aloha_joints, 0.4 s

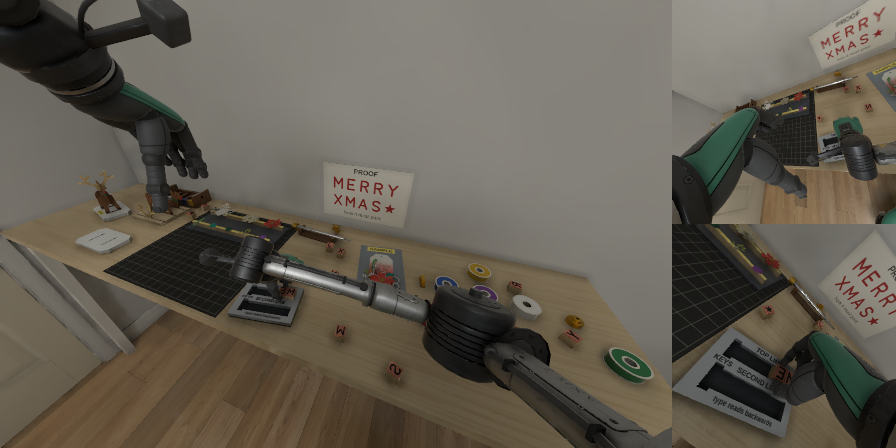R joints 69 2 -74 80 23 -95 82, 538 86 33, 1 -1 -100, 96 -26 1, 15, tips 15 27 124, 15 68 125, 7 45 62, -11 42 56, -22 42 51. L joints 94 49 -47 114 71 -109 51, 470 186 344, 0 0 -100, -100 0 0, 96, tips 15 12 123, 21 -106 124, 4 -106 125, -13 -107 122, -28 -104 102. Torso joints 251. Base. Head -5 26. Camera 144 -8 475, 84 -8 -54, -9 -100 1
[1.638, 0.861, -0.812, 1.984, 1.235, -1.905, 0.898, 1.00, 0.015, 0.012, 0.123, 0.021, -0.106, 0.124, 0.004, -0.106, 0.125, -0.013, -0.107, 0.122, -0.028, -0.104, 0.102, 1.212, 0.034, -1.291, 1.401, 0.396, -1.666, 1.439, 0.15, 0.015, 0.027, 0.124, 0.015, 0.068, 0.125, 0.007, 0.045, 0.062, -0.011, 0.042, 0.056, -0.022, 0.042, 0.051, 0.251, 0.000, 0.000, 0.000, -0.091, 0.452]

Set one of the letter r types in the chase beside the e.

[1.638, 0.861, -0.812, 1.984, 1.236, -1.905, 0.898, 1.00, 0.015, 0.012, 0.123, 0.021, -0.106, 0.124, 0.004, -0.106, 0.125, -0.013, -0.107, 0.122, -0.028, -0.104, 0.102, 1.226, 0.033, -1.276, 1.417, 0.405, -1.691, 1.431, 0.18, 0.015, 0.024, 0.124, 0.015, 0.069, 0.125, 0.006, 0.045, 0.070, -0.010, 0.040, 0.064, -0.021, 0.039, 0.057, 0.251, 0.000, 0.000, 0.000, -0.091, 0.452]
